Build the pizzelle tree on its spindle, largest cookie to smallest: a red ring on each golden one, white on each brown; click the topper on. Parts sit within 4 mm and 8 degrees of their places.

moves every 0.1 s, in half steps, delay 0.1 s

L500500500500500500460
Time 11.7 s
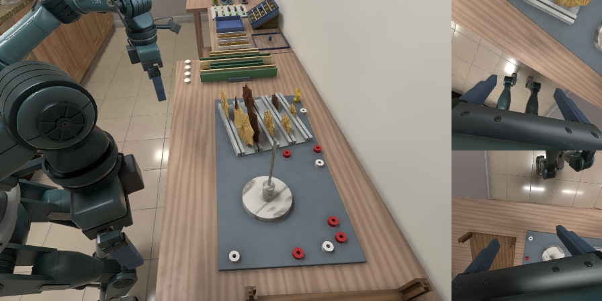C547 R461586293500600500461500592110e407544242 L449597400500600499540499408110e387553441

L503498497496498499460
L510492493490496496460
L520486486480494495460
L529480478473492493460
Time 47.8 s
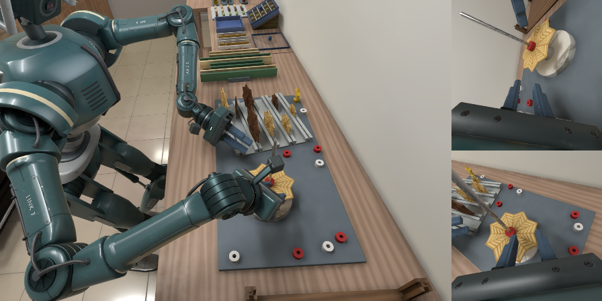C547 R526627331556569546564500423035e427611286 L513631375580539455458591503025e462576467

R557516464501540499500 L508484538506484537500e487438507
R549522453500540500500 L509482537505484535500
R540530439499540499500 L508480538506484534500
R533544429499536499500 L505482538508486535500
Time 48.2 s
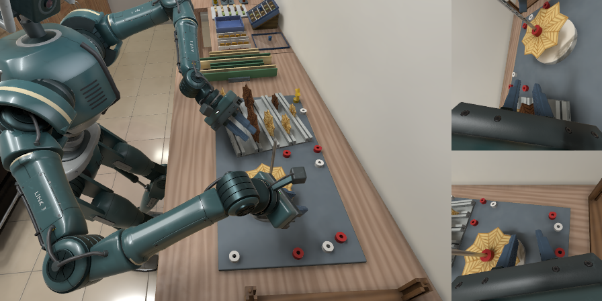C547 R538630324566569528539500408035e432611289 L514626383572560465437577501025e459564469

R531558422500534500500 L506480537506486537500
R530558437500524500500 L506480537506484537500
R531548468500514500500 L505480538508484535500
R524530493 L502480538506486534500
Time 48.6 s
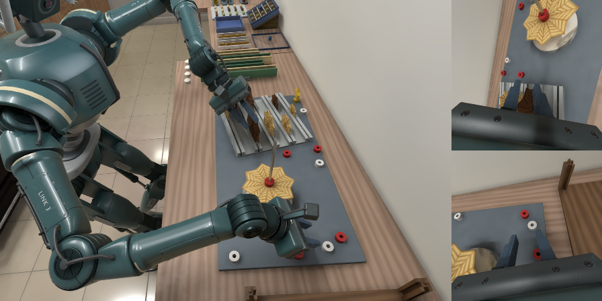C547 R545640309571569512516500401035e433614291 L516622391558578475419559497025e457558471

R513512501 L501480537505486535500
L501480537506484537500e500500492
L500480534508486535500e501500484
L500480534506486534500e504504482
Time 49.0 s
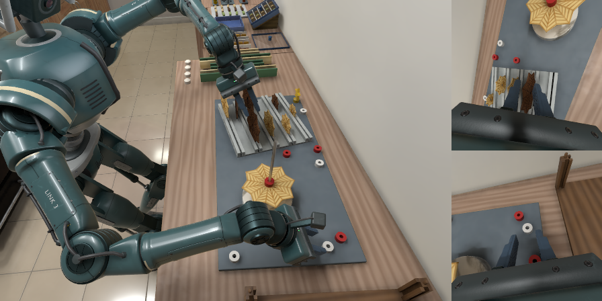C547 R548644308571569510514500401035e435615293 L516618399538591484407536489025e457558471

L502480535506486534500
L502486535506486534500
L500496534506486534500
L499510527505488527500
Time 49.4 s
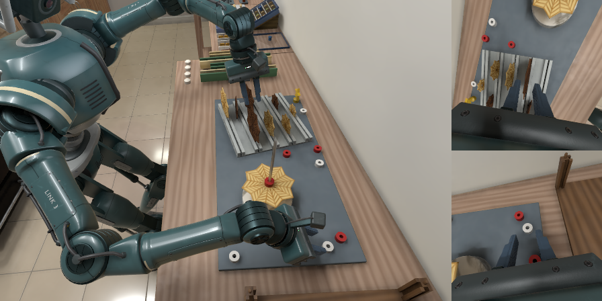C547 R548644308571569510514500401035e435615293 L516614406515598491403513481025e458559467

L500528517503492517500
L500530508
L500518503501500501500
hold
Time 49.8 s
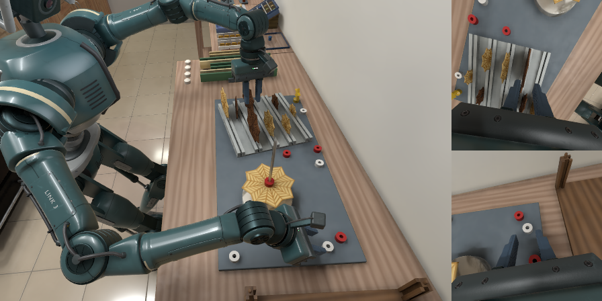C547 R548644308571569510514500401035e435615293 L516618410501600494403500475025e459564464

hold
hold
R511512500 L501510499500498500500
R523522503 L503522497
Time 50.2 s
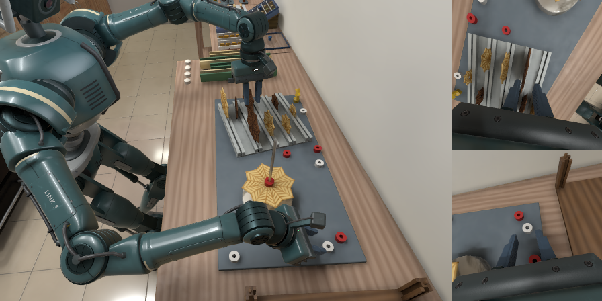C547 R548644308571569510514500401035e435615293 L516618410502600494403500476025e459564464

R533534507 L506534497501496501500
R535536507 L504540499e504514493
R534532505 L501536499
R527526504 L499528499
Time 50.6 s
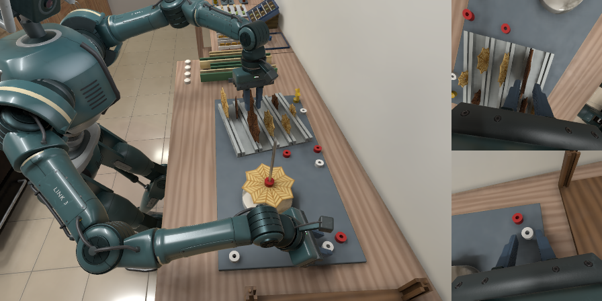C547 R554650309571569511514500401035e440617299 L517624409501600495404500474025e460567463

R516516501 L500516500
L500506500
hold
R499498501500500500487 L500498500499500499482
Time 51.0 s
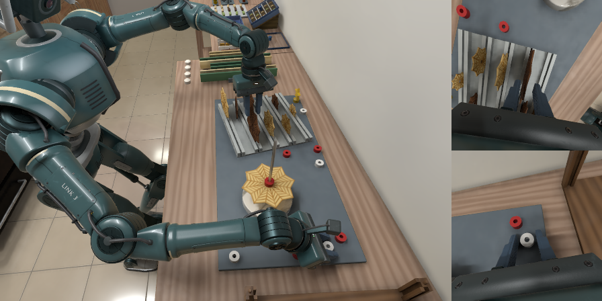C547 R558654309571569510514500401035e444617303 L517629409501600495404500474025e461569463

R500500500
L500500500500500500500
R500500500
R500500500500500500497
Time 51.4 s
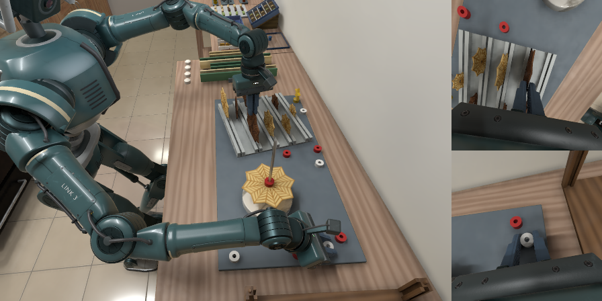C547 R558654309571569510514500401024e444617303 L516628409502600494404500474004e461569463

hold
hold
hold
R486488497 L500482500
R470470496 L500460500
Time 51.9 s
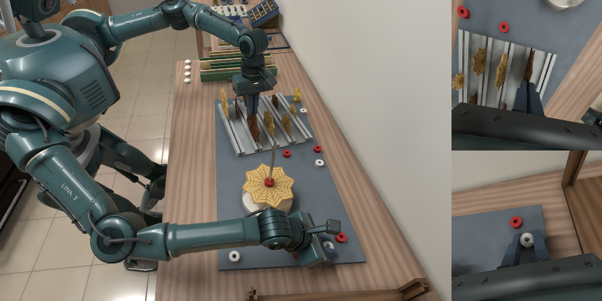C547 R557653309571569510514500401023e443617302 L517627409501600494404500474004e461568463

R453446499500492500500 L500428494500502494500
R441428506500484500500 L500412489498506487500e486452500
R435414515500474500500 L501416479495510479500e483448509
R434408522500468500500 L502434472495512470500e483452514
